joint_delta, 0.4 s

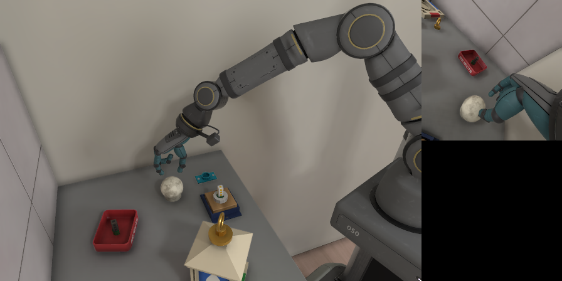R joints 73 38 24 90 11 22 -41, 420 -404 90, 0 0 -100, 90 -43 0, 19, tips 12 17 104, 13 62 106, 5 36 62. Torso joints 518. Base. Camera 672 115 580, -48 -66 -58, -81 59 -1

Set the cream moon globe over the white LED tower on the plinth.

R500500500500500500500561t501473499i504527499m498548544 B500500500
